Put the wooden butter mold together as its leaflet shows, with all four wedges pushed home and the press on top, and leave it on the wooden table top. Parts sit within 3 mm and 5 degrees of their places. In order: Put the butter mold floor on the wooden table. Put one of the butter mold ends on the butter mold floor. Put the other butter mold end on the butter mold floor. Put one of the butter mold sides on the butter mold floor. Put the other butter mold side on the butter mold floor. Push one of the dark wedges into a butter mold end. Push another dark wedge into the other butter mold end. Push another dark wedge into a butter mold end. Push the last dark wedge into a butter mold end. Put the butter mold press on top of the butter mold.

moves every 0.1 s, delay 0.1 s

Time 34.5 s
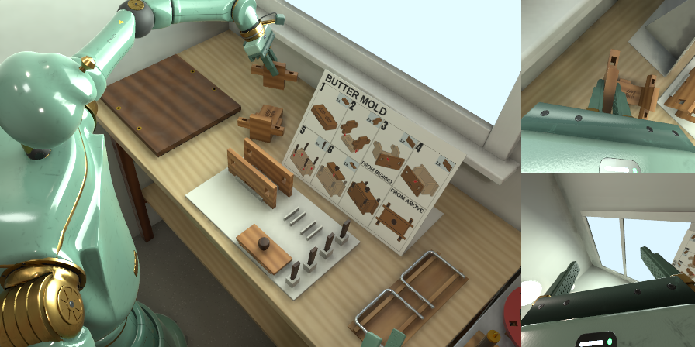C548 R547667323542439567551577538110e454722283 L514731552548586485471500404015e426670524

L501539503
L500535500
L500525498
L500516498
L499508499
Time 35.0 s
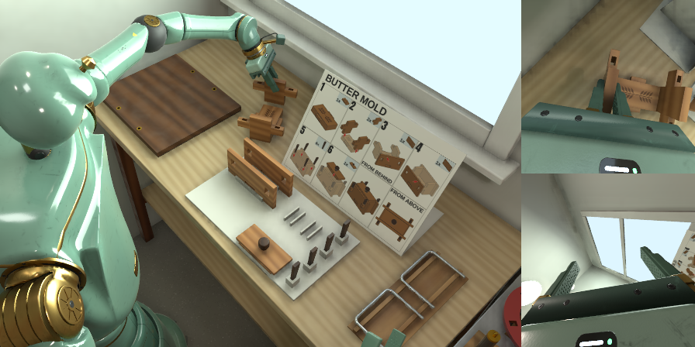C548 R547668323542439567551577538110e454722283 L515748553548586485469501405015e431678522

hold
hold
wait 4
L500502498
L500505496499500500500
L499507495
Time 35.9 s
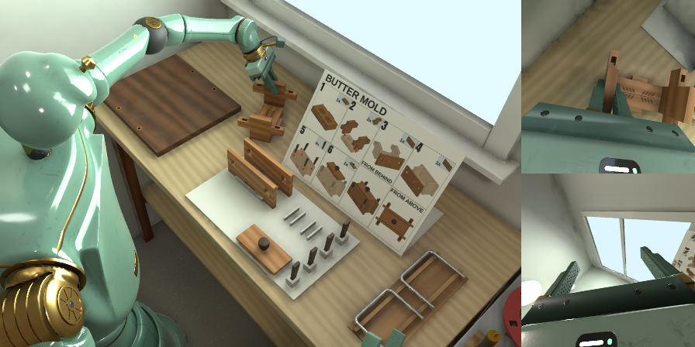C548 R547668323542439567551577538110e454722283 L515749552548586485469500405015e431679522

L499507495
L498505494
L498503494
hold
L499500499499501500531
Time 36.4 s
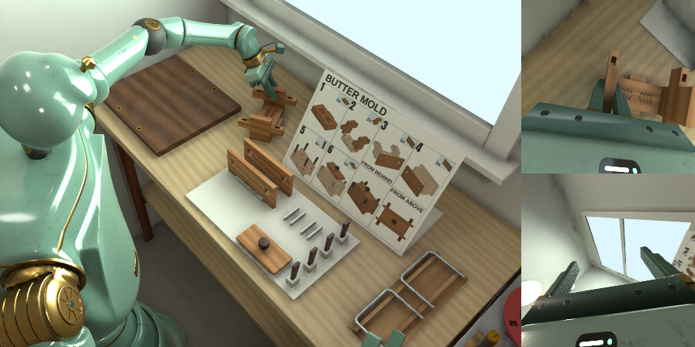C548 R547668323542439567551577538110e454722283 L514752550548586485469500405015e430680522

hold
hold
hold
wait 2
L500491500
L499482500
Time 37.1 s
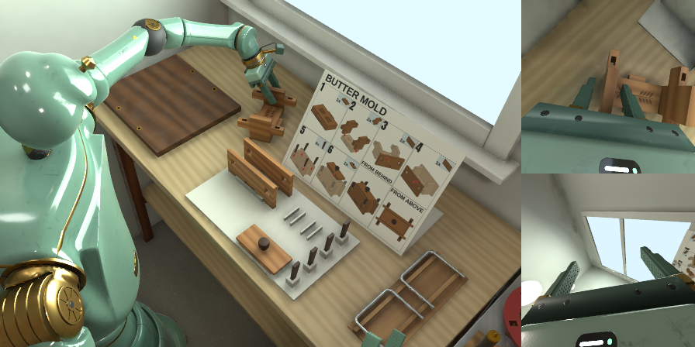C548 R547668323542439567551577538110e454722283 L514752550548586483468499405046e430679522

L499474497
L499472492500501500500
L498475485501502501500
L498482476501504501497
L497489464501506502500
